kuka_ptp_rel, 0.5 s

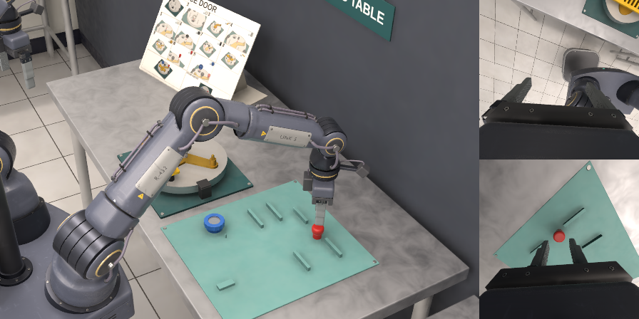R joints -7 49 -44 63 15 69 23, 577 -375 77, 0 1 -100, -76 -65 -1, 40. L joints -30 -28 -13 107 -26 105 13, 219 311 309, 0 0 -100, 0 -100 0, 110. Torso joints 511. Base. Camera -436 -1137 1172, 56 57 -60, 72 -70 1

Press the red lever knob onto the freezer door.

R: PTP_REL {A1 1.49, A2 3.37, A3 1.29, A4 1.90, A5 0.78, A6 -5.04, A7 -0.24}
